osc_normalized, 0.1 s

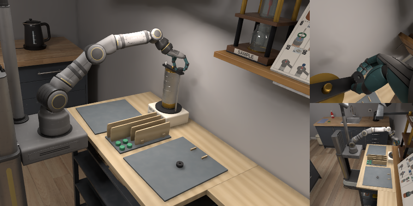R 694 -73 1172, 27 -4 -96, 60 -77 20, 30, tips 10 16 105, 20 59 105, 5 59 105. Base. Camera -255 -1155 1663, 54 72 -44, 82 -56 8

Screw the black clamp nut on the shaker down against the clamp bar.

[-0.001, 0.002, -0.003, -0.086, 0.016, 0.313, 0.13, -0.002, -0.009, 0.000, 0.000, 0.007, 0.000, 0.000, 0.000, 0.000, 0.000, 0.000, 0.000]
